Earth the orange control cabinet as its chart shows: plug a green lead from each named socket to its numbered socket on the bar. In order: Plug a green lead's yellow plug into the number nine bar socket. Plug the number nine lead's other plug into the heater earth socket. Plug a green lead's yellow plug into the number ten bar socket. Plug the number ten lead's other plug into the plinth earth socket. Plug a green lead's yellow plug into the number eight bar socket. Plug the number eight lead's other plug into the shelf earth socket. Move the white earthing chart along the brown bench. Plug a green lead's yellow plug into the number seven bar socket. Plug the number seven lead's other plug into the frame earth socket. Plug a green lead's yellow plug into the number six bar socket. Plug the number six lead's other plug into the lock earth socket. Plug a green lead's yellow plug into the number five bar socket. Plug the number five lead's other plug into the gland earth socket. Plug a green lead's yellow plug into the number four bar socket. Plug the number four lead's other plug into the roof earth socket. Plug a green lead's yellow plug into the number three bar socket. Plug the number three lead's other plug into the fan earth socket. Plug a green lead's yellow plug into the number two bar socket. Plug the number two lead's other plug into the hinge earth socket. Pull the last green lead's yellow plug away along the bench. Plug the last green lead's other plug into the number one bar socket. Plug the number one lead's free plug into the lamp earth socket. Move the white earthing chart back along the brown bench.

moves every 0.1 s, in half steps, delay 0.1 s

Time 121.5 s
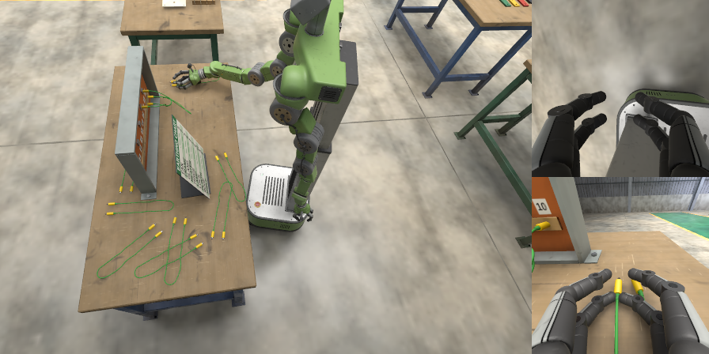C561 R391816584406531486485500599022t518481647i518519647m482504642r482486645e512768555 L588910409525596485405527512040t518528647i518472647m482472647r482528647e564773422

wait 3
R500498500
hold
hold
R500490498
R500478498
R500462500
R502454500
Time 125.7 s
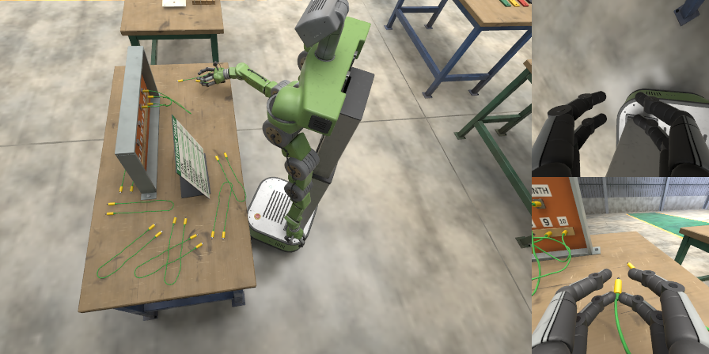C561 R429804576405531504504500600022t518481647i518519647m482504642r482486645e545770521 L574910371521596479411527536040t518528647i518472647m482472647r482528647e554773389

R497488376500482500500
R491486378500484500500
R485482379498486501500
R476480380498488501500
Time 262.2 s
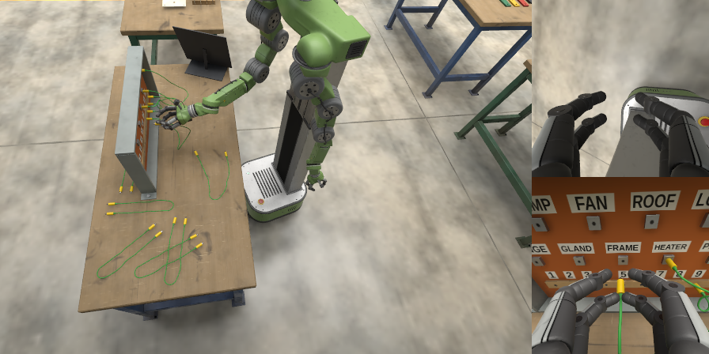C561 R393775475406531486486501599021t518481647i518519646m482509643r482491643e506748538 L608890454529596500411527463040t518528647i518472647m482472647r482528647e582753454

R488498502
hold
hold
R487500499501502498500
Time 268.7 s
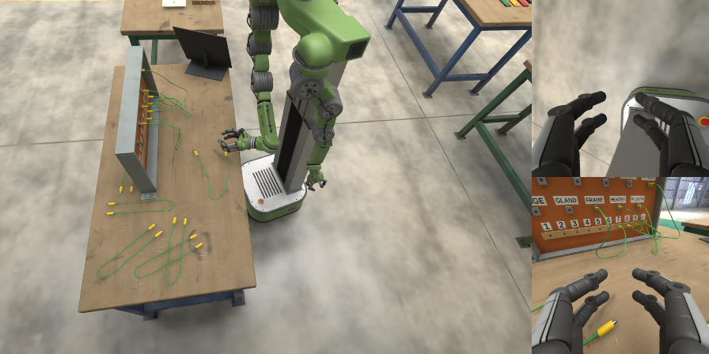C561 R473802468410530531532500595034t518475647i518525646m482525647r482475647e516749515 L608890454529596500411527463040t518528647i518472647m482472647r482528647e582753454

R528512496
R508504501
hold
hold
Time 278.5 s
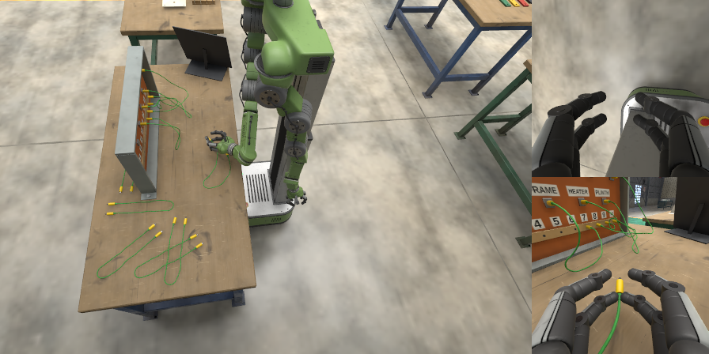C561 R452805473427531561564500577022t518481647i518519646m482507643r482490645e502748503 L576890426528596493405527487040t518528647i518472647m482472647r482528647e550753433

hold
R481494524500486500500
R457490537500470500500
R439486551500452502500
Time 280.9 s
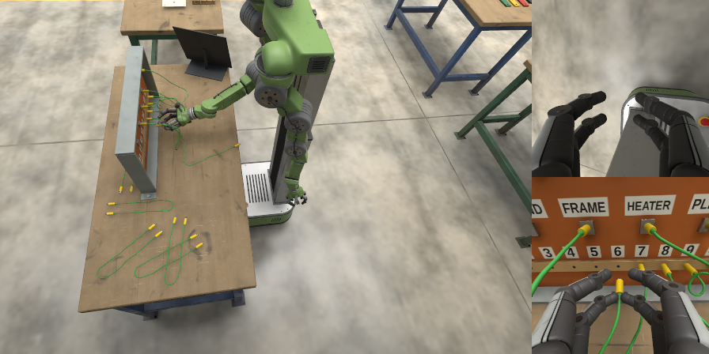C561 R390796490405529486486500599022t518481647i518519646m482507643r482490645e509752540 L576890427528596492405527487040t518528647i518472647m482472647r482528647e550753433

R498500498
hold
hold
hold
R486504496498500502500
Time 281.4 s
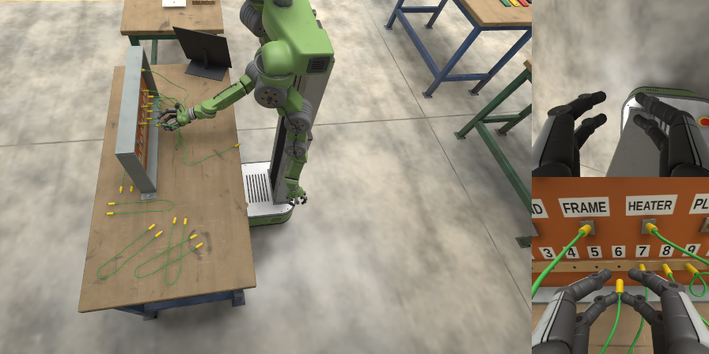C561 R390796489405529486486500599022t518481647i518519646m482507643r482490645e509752540 L576890427528596492405527487040t518528647i518472647m482472647r482528647e550753433

R471506490
R463504491
R463502493
R468502496
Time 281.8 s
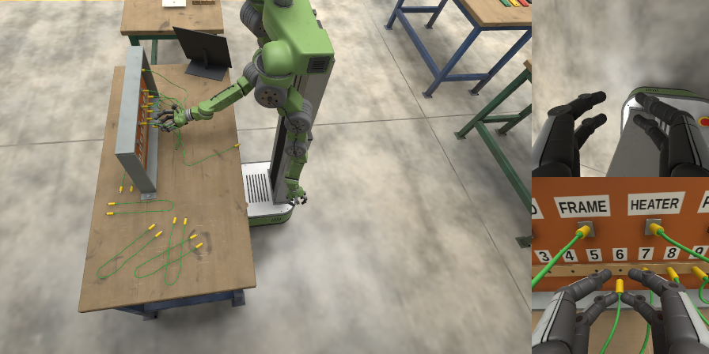C561 R384797488405528486486501599022t518481647i518519646m482507643r482490645e503754536 L576890427528596492405527487040t518528647i518472647m482472647r482528647e550753433

R476498499
R484498500
R488498498
R492500499
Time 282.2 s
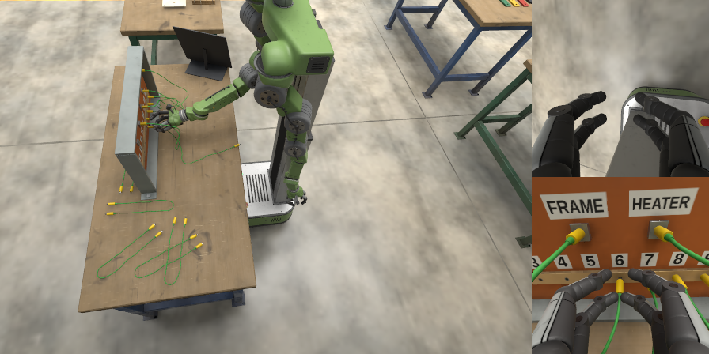C561 R379797487405528486486501599022t518481647i518519646m482507643r482490645e500753534 L576890427528596492405527487040t518528647i518472647m482472647r482528647e550753433

hold
hold
R490498499
R482496498
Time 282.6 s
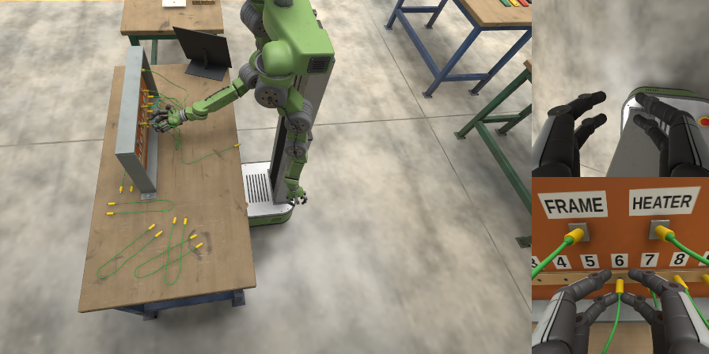C561 R379797487405528486486501599022t518481647i518519646m482507643r482489645e500753534 L576890427528596492405527487040t518528647i518472647m482472647r482528647e550753433

R478494497
R476494497
R474494497
R474494497
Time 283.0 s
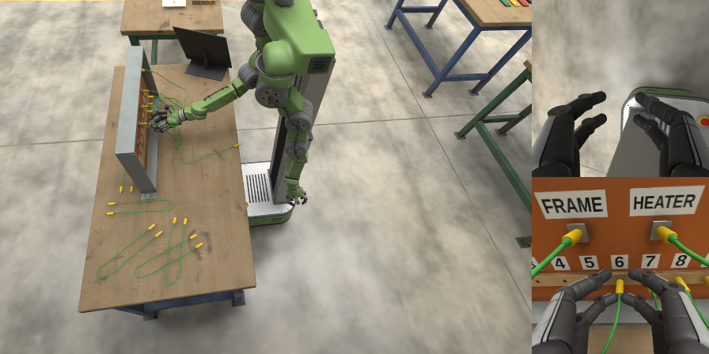C561 R377796487405529486485501599022t518481647i518519646m482507643r482489644e498753533 L576890427528596492405527487040t518528647i518472647m482472647r482528647e550753433

R488498498
R496498499
R502500500
R508502501
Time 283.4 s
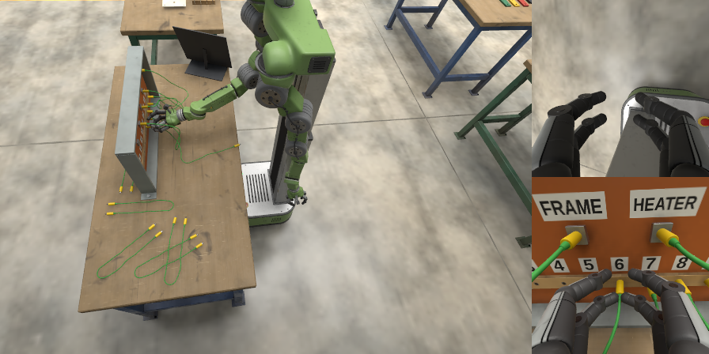C561 R377796487405529486485501599022t518481647i518519646m482508643r482490644e498753533 L576890427528596492405527487040t518528647i518472647m482472647r482528647e550753433

hold
R506500501
hold
hold
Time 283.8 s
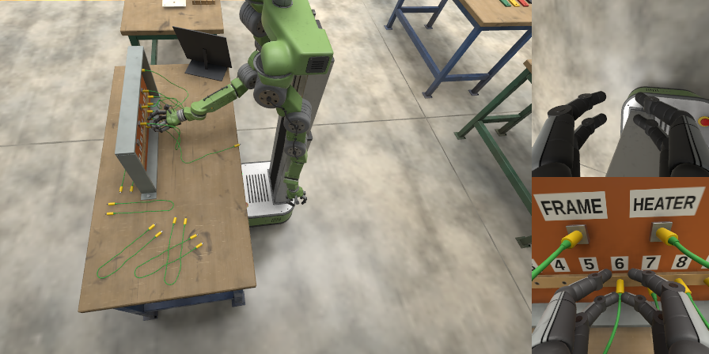C561 R377796487405528486486501599022t518481647i518519646m482508643r482490644e499753533 L575890427528596492405527487040t518528647i518472647m482472647r482528647e550753433

R502502500t500499500i500502500m500508502r500491502
Rt500494500i500506500m500522504r500481503
R506500501m500525504r500479503
R512498504m500514502r500489501
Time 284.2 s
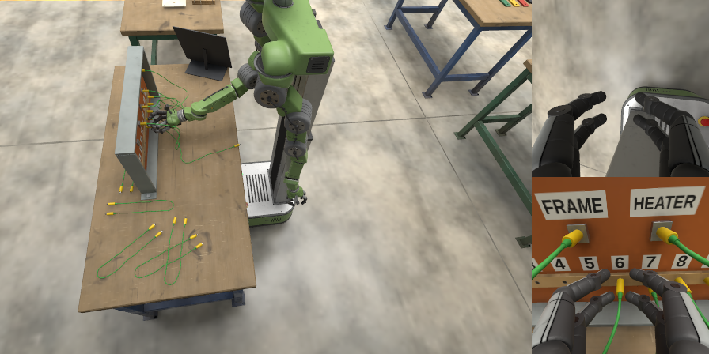C561 R378796487405528486486501599031t518476647i518523646m482524647r482475647e499753533 L576890427528596492405527487040t518528647i518472647m482472647r482528647e550753433

R526494505m500502500r500499500
R539492507m500496500
R547488508r500503500
R547486508
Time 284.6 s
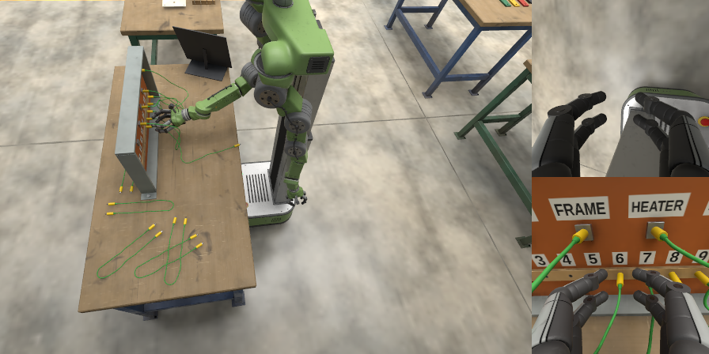C561 R385795488405528486485501599034t518475647i518525646m482526647r482474647e506752537 L576890427528596492405527487040t518528647i518472647m482472647r482528647e550753433

R537488507
R526492503
R512496502
hold
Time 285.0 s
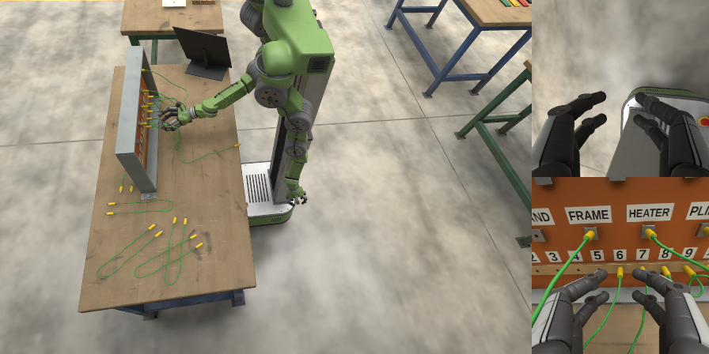C561 R392793489405528486486501599034t518475647i518525646m482525647r482475647e510751541 L576890427528596492405527487040t518528647i518472647m482472647r482528647e550753433

hold
hold
R520488484503492504500
R541474465507480509500
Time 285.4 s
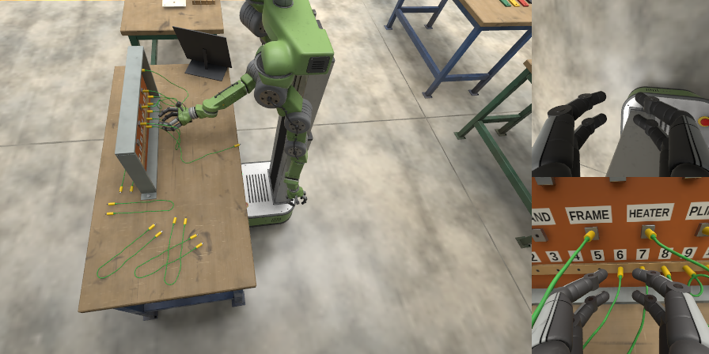C561 R393792488405527484483500599034t518475647i518525646m482525647r482475647e511751542 L576890427528596492405527487040t518528647i518472647m482472647r482528647e550753433

R542458439510466515500
R533444414514452520500
R531440399517444522500
R536446396517442522500
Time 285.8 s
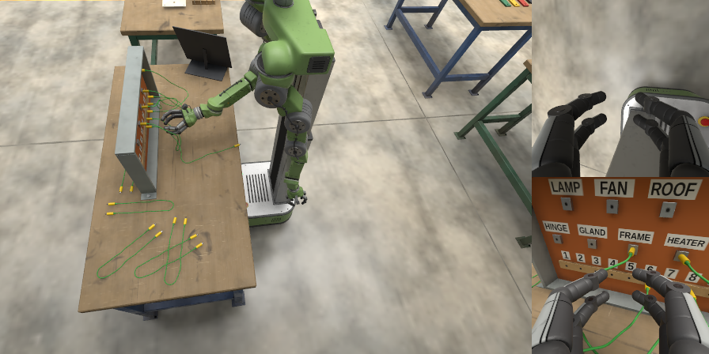C561 R402781470411518458455486588034t518475647i518525646m482525647r482475647e514749544 L576890427528596492405527487040t518528647i518472647m482472647r482528647e550753433

R543452399519442523500
R551458406519440523500
R558468413519440521500
R567476420519440521500r500494501
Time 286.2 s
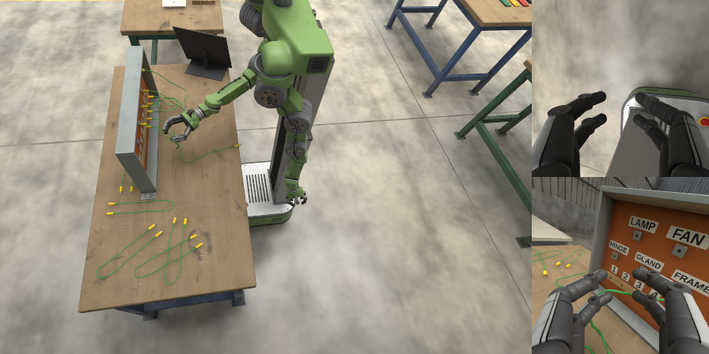C561 R412772449433514427428466560034t518475647i518525646m482525647r482479646e511744543 L576890427528596492405527487040t518528647i518472647m482472647r482528647e550753433

R578484429522440519500
R583494438522438517500
R589504449522438513500
R596514462521438509500e485486488
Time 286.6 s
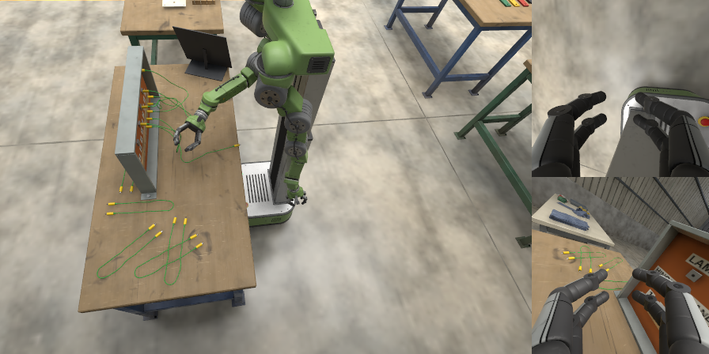C561 R431771435467521408416449518034t518475647i518525646m482525647r482474647e509741541 L576890427528596492405527487040t518528647i518472647m482472647r482528647e550753433

R604522475521438507500r500501500e485486488
R609530486524438505500e485490488
R611536496526438503500e483492488
R610540508526438503500e482490486 Le508500499
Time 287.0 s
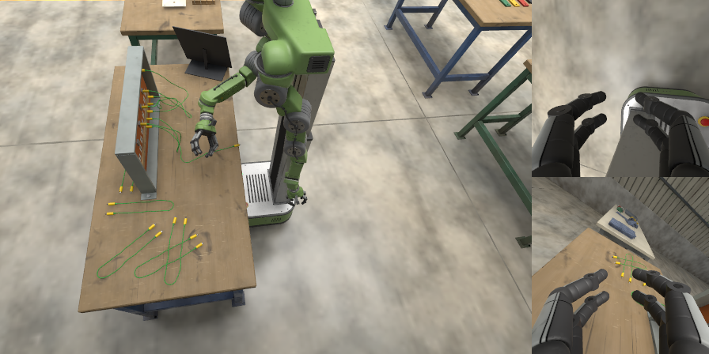C561 R455777431508536407420446473034t518475647i518525646m482525647r482475647e507739539 L576890427528596492405527487040t518528647i518472647m482472647r482528647e549753433

R604542520528438504500
R599544531529440506500
R589544542529440508500
R580544553529440510500
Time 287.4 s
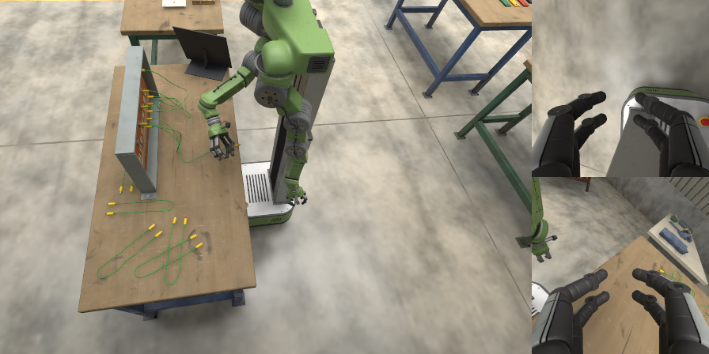C561 R478787437542555427444453432034t518475647i518525646m482525647r482475647e504737537 L576890427528596492405527487040t518528647i518472647m482472647r482528647e551753433

R567544561529442512500e486502484
R554542566530444514500e486504484
R539540570532444516500
R527536574530444518500
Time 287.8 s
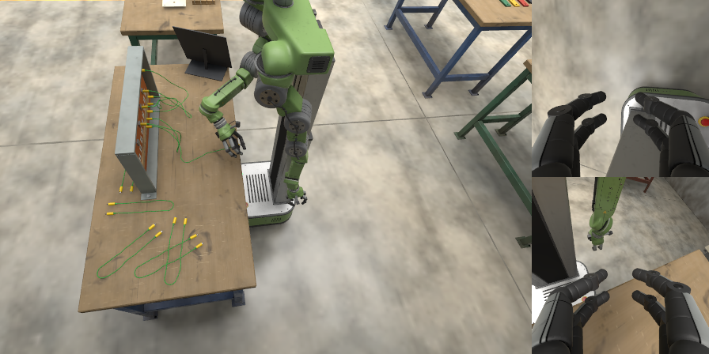C561 R490797452558572462482466408034t518475647i518525646m482525647r482475647e502737534 L576890427528596492405527487040t518528647i518472647m482472647r482528647e551753433

R510532574530444520500
R498528574530446520500
R485520569529448522500e488504480
R478514560527454522500 Le498500502
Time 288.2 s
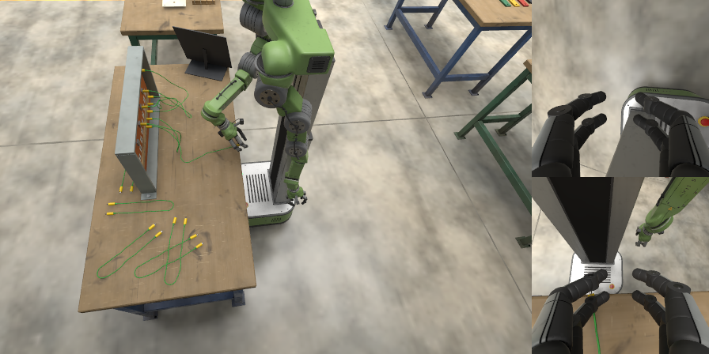C561 R491803469553585501523487404034t518475647i518525646m482525647r482475647e500736531 L576890427528596492405527487040t518528647i518472647m482472647r482528647e551753433

R476508545520464517500
R480504532515474512500
R488502517
R497500506504496503500
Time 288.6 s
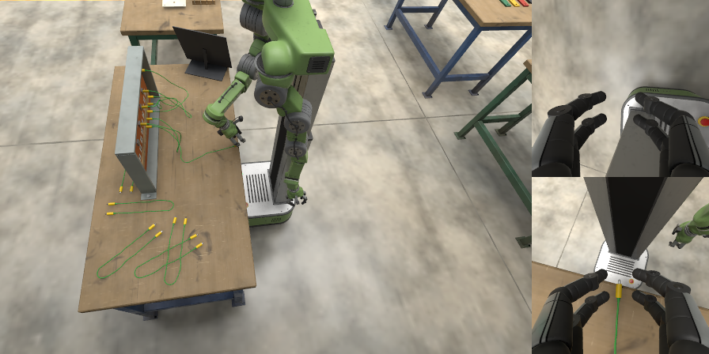C561 R487804476543588519542500409034t518475647i518525646m482525647r482475647e499735529 L576890427528596492405527487040t518528647i518472647m482472647r482528647e551753433

R500500502
hold
R500502500t500503500i500498500m500496499r500503500
R500512502500504500500t500505500i500496500m500494499r500505500
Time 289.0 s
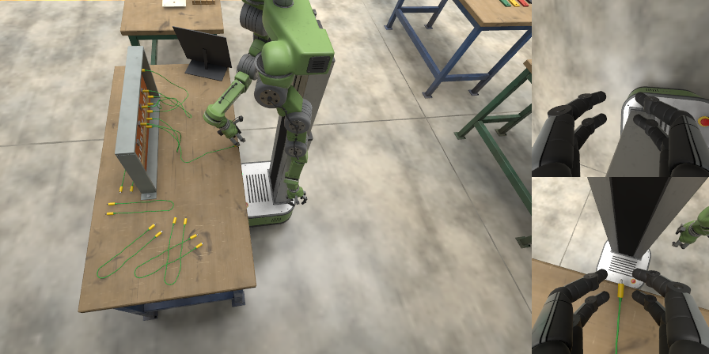C561 R487804476542588520542501409033t518476647i518525646m482524647r482476647e499735528 L576890427528596492405527487040t518528647i518472647m482472647r482528647e551753433

R498524502498508500500t500505500i500496500m500495500r500505500
R498536502498510500500i500496500m500497500
R498540502500510500500t500504499i500495499m500495499r500505499
R500538502t500501500i500499500m500499500r500501500
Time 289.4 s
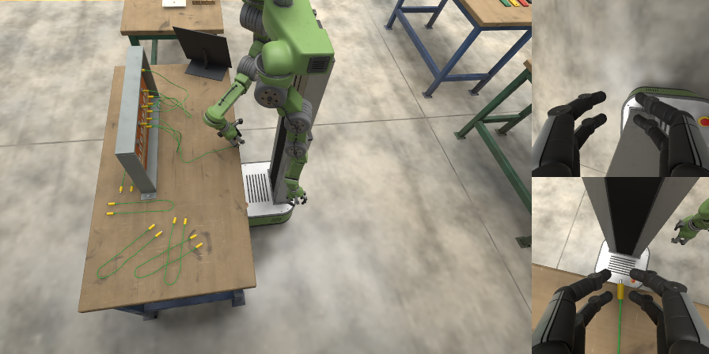C561 R486811476544588517536500407022t518481646i518519646m482519646r482481646e499739529 L576890427528596492405527487040t518528647i518472647m482472647r482528647e551753433

R500532502498504500500i500500501
R500524502
R500514502
R500506500500500502500r500499500
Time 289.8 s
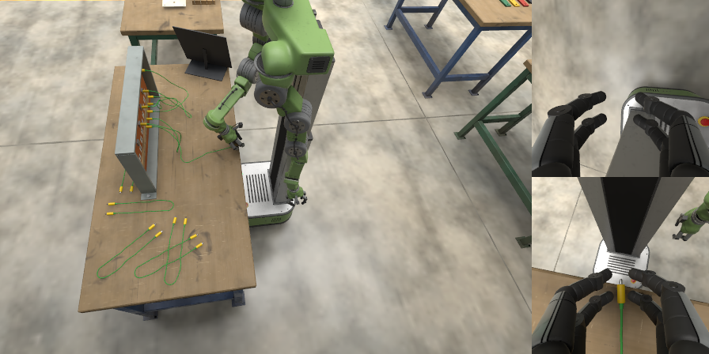C561 R487816477545588516534500406022t518481647i518520647m482518646r482482646e499741529 L576890427528596492405527487040t518528647i518472647m482472647r482528647e551753433

Rm500501500
hold
hold
Rm500493498r500507498
hold
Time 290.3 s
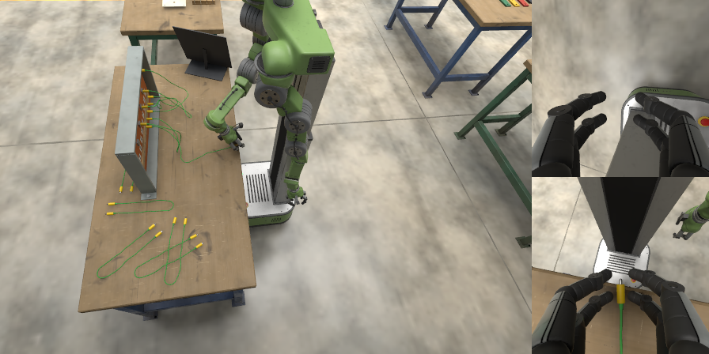C561 R487817476544588516534500406022t518481647i518520647m482517646r482482646e499741529 L576890427528596492405527487040t518528647i518472647m482472647r482528647e551753433

hold
hold
Rm500498499r500502499
Rm500497498r500504498
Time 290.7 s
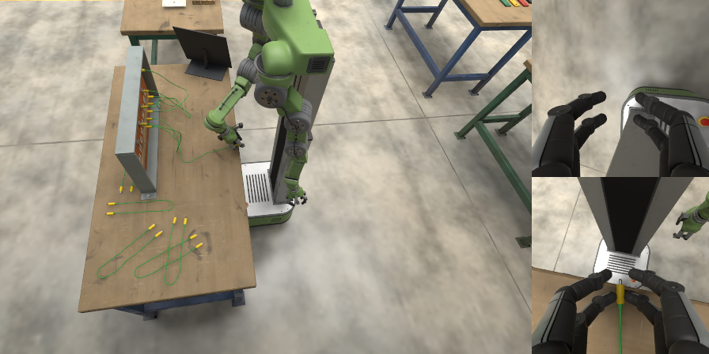C561 R487817476544588516534500406022t518481647i518520647m482512645r482487645e499741529 L576890427528596492405527487040t518528647i518472647m482472647r482528647e551753433

Rm500496498
R498500502r500504498
Rr500504499
Rr500505498
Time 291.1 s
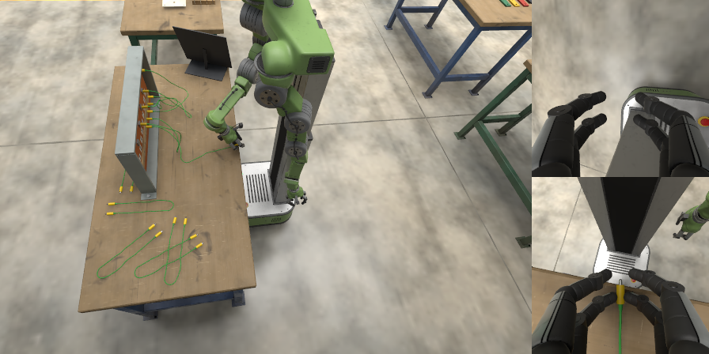C561 R486817476544588516534500406022t518481647i518520647m482512644r482488644e499741529 L576890427528596492405527487040t518528647i518472647m482472647r482528647e551753433

hold
hold
hold
hold
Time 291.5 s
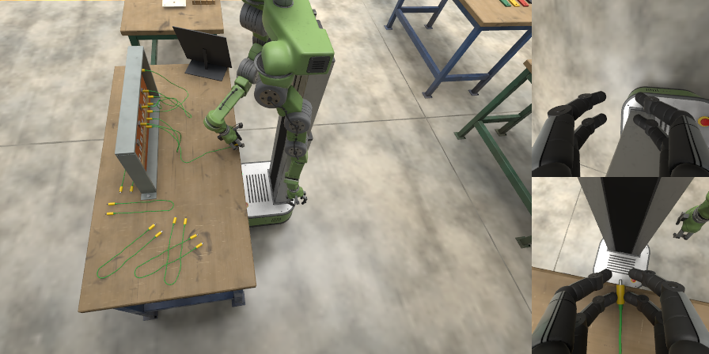C561 R486817476544588516534500406022t518481647i518520647m482512644r482488644e499741529 L576890427528596492405527487040t518528647i518472647m482472647r482528647e551753433

R500498502
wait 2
R500500502
hold
R500498500500502500500
R500486498500512500500
R501474494500524500500
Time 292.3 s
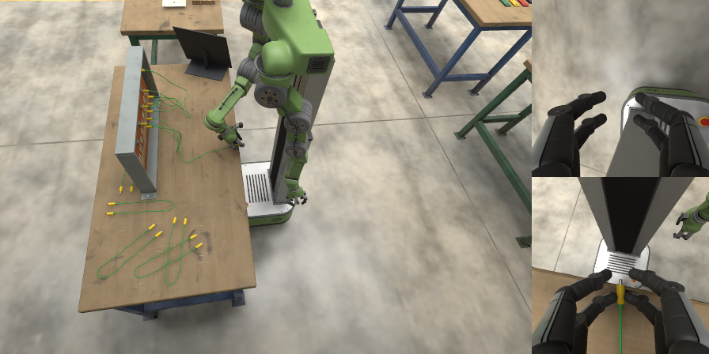C561 R487816477544588516533500406022t518481647i518520647m482512644r482488644e500741529 L576890427528596492405527487040t518528647i518472647m482472647r482528647e551753433

R502476484500540500500
R503484476500554500500
R504490470500562500500
R500496466498562500500
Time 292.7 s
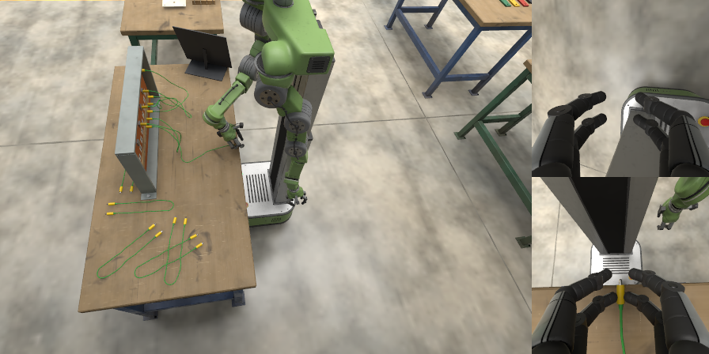C561 R487812472546589501501500400022t518481647i518520647m482512644r482488644e502739533 L576890427528596492405527487040t518528647i518472647m482472647r482528647e551753433

R495500459498562500500
R492500457498562500500e510510515
R486500454500564500500
R482500451500564500500
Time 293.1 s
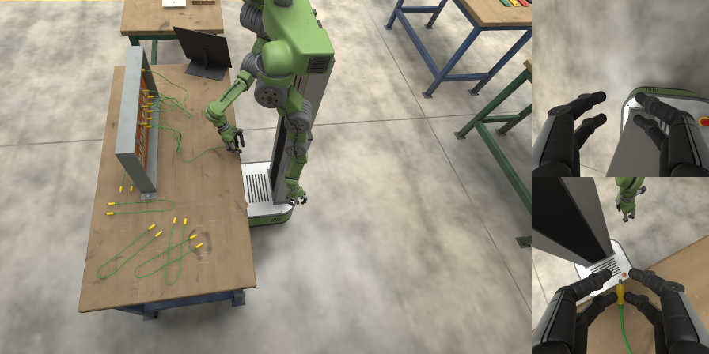C561 R486812462542589480456500410022t518481647i518520647m482512644r482488644e504740536 L576890427528596492405527487040t518528647i518472647m482472647r482528647e551753433

R476500449498562500500
R471500448498562500500
R465498447498564502500
R458498448498564502500
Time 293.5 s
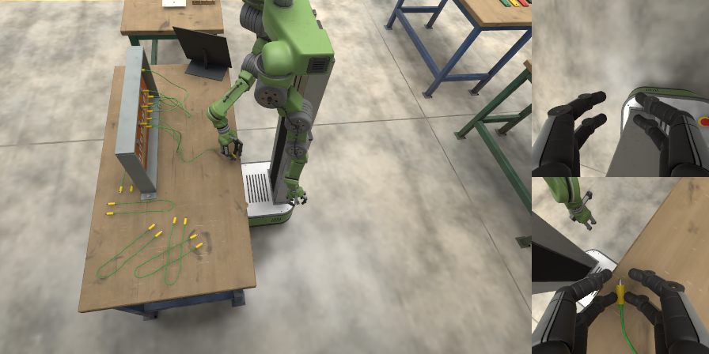C561 R480812451529588463421501439022t518481647i518520647m482512644r482488644e504740536 L576890427528596492405527487040t518528647i518472647m482472647r482528647e551753433

R452500449498564502500
R446500449500562502500
R440500450500562502500
R434500451500562502500
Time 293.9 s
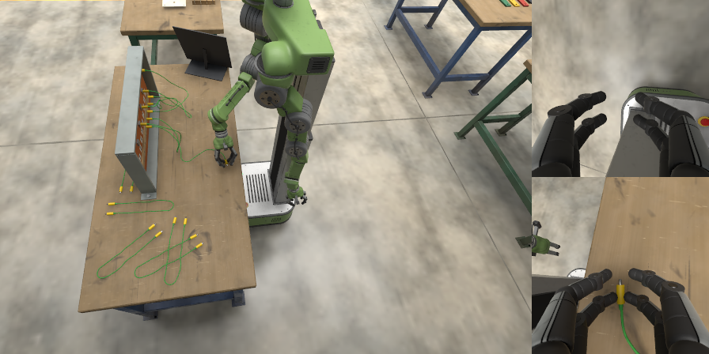C561 R469811439509588454402500481022t518481647i518519647m482512644r482488644e502741532 L576890427528596492405527487040t518528647i518472647m482472647r482528647e551753433

R432506453500556502500
R434512453500548502500
R449520459500528502500
R470524466500510502500
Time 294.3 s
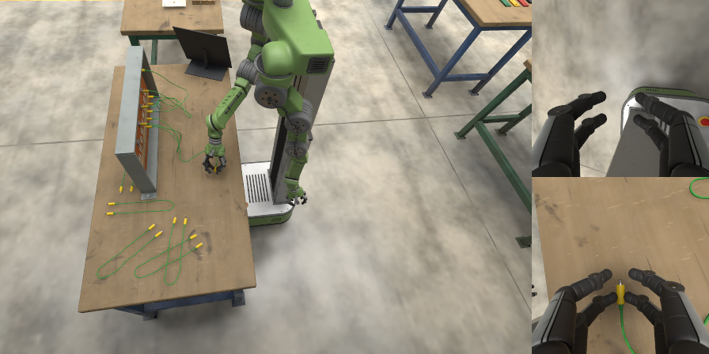C561 R455813429492588454402500519022t518481647i518519647m482512644r482488644e496741522 L576890427528596492405527487040t518528647i518472647m482472647r482528647e551753433

R486518482
hold
hold
hold
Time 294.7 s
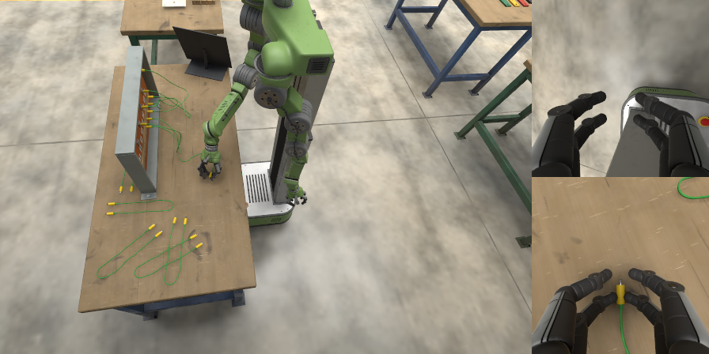C561 R452816426490588454402500521022t518481647i518519647m482512644r482488644e495742520 L576890427528596492405527487040t518528647i518472647m482472647r482528647e551753433

hold
hold
Rm500498499r500502499
Rm500499500r500501500
Rt500499500i500501500m500501500r500499500
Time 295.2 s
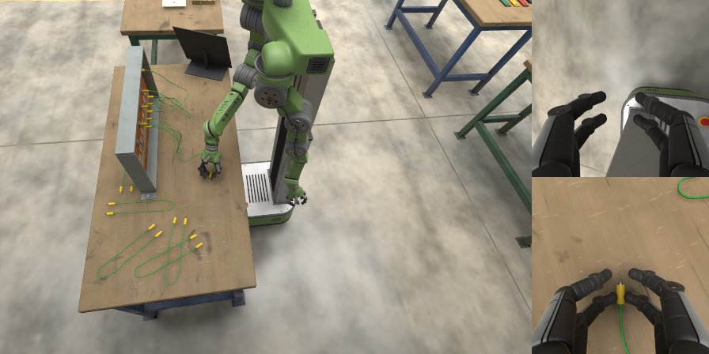C561 R453816426490588454402500521022t518481647i518519647m482513644r482488644e495742520 L576890427528596492405527487040t518528647i518472647m482472647r482528647e551753433

Rt500498500i500502500m500502500r500498500
Rt500497500i500503500m500502500r500497500
Rt500496500i500504500m500505500r500495500
Rt500496500i500504500m500508502r500492502
